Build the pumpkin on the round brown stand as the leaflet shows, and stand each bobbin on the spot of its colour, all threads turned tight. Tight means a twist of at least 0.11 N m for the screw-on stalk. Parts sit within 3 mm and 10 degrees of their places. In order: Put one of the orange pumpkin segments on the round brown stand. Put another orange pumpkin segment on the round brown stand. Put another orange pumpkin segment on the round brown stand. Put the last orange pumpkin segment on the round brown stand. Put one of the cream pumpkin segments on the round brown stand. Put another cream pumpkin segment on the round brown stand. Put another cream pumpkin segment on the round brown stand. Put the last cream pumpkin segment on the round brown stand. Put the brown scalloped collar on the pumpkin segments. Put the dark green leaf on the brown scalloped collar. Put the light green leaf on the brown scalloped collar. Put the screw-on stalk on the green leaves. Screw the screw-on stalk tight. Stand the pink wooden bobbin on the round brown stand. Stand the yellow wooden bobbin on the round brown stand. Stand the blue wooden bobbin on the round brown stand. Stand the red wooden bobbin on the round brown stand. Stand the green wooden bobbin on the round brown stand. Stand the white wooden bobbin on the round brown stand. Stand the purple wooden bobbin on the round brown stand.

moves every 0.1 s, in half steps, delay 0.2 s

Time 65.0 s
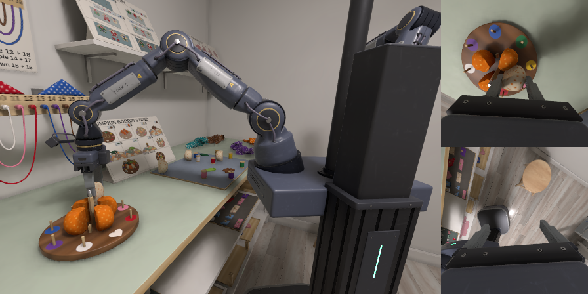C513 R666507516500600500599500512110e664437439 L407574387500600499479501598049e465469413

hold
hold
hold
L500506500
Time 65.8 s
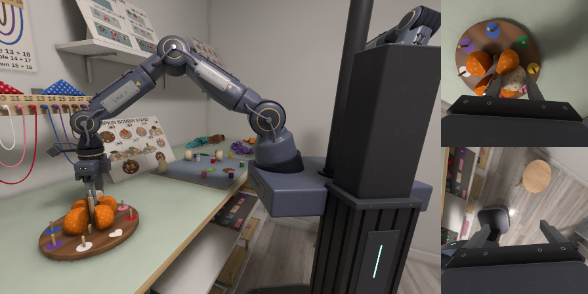C513 R666507516500600500599500512110e664437439 L407580386500600499479501598049e463472413

L500516498
L500510498
hold
hold
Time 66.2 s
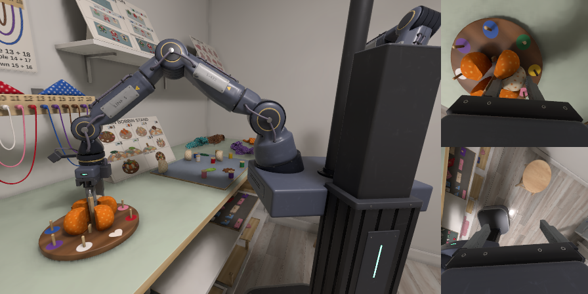C513 R666507516500600500599500512110e664437439 L407584387500600500479501598049e462474412

L500500500500500500510
L500500500500500500504
hold
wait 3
L502498499
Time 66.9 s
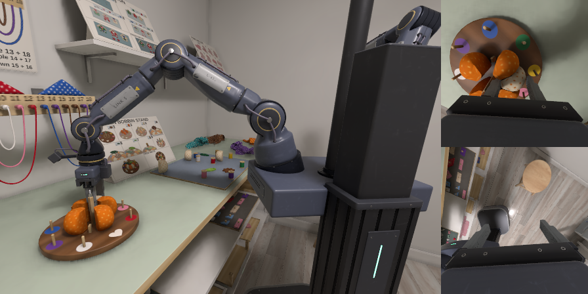C513 R666507516500600500599500512110e664437439 L407584387500600500479501598052e461475413

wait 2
L502466499
L502430499
L503398503
L507390514
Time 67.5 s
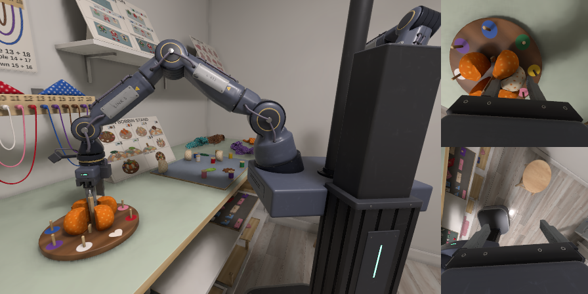C513 R666507516500600500599500512110e664437439 L407582387501600500479501598052e462474413

L513398540
L521418567500502500500
L527448593500504500500
L532476605500504500500
